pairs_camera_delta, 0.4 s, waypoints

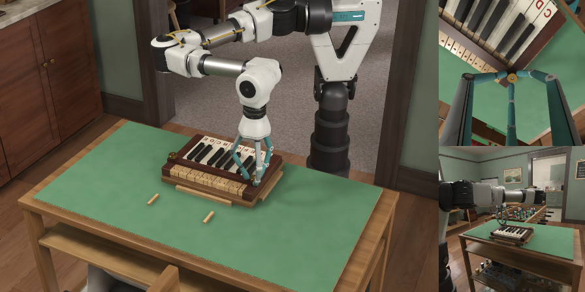R 96 88 1673, 2 84 54, 94 16 -30, 27, tips 0 -19 198, 17 9 199, -19 9 199. Base. Camera 1072, -3 -84 -54

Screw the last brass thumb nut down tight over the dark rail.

position x=-1 y=+0 z=+0 rotation rx=-0.8 ry=-28.1 rz=-18.0 grip=+1 thumb thumb_x=+0 thumb_y=+0 thumb_z=+0 index index_x=+2 index_y=+1 index_z=-1 middle middle_x=+0 middle_y=+0 middle_z=+0 | base forward=+0 left=+0 turn_left=+0.0
